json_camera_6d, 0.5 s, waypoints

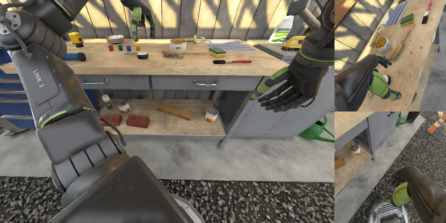R 280 -39 339, -42 53 74, 90 19 38, 32, tips 15 24 124, 21 70 126, 4 71 125, -12 72 122, -28 74 109. L -99 -333 492, -1 71 70, -62 54 -56, 82, tips 15 2 124, 24 -95 126, 6 -96 125, -10 -40 66, -21 -39 60. Camera 1126, 0 -72 -69
{"right": {"position": [0.280, -0.039, 0.339], "rotation": [-0.062, -0.828, 0.558, 0.903, 0.191, 0.385], "gripper": 0.032, "thumb": [0.015, 0.024, 0.124], "index": [0.021, 0.070, 0.126], "middle": [0.004, 0.071, 0.125], "ring": [-0.012, 0.072, 0.122], "little": [-0.028, 0.074, 0.109]}, "left": {"position": [-0.099, -0.333, 0.492], "rotation": [0.781, 0.441, -0.442, -0.625, 0.543, -0.561], "gripper": 0.082, "thumb": [0.015, 0.002, 0.124], "index": [0.024, -0.095, 0.126], "middle": [0.006, -0.096, 0.125], "ring": [-0.010, -0.040, 0.066], "little": [-0.021, -0.039, 0.060]}}

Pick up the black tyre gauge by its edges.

{"right": {"position": [0.279, -0.064, 0.383], "rotation": [0.426, -0.774, 0.469, 0.688, 0.613, 0.388], "gripper": 0.033, "thumb": [0.014, 0.022, 0.124], "index": [0.021, 0.071, 0.125], "middle": [0.004, 0.071, 0.125], "ring": [-0.012, 0.072, 0.122], "little": [-0.028, 0.074, 0.109]}, "left": {"position": [-0.139, -0.378, 0.572], "rotation": [0.887, 0.319, -0.334, -0.461, 0.607, -0.647], "gripper": 0.082, "thumb": [0.015, 0.002, 0.124], "index": [0.024, -0.095, 0.125], "middle": [0.006, -0.096, 0.125], "ring": [-0.010, -0.041, 0.066], "little": [-0.021, -0.039, 0.060]}}
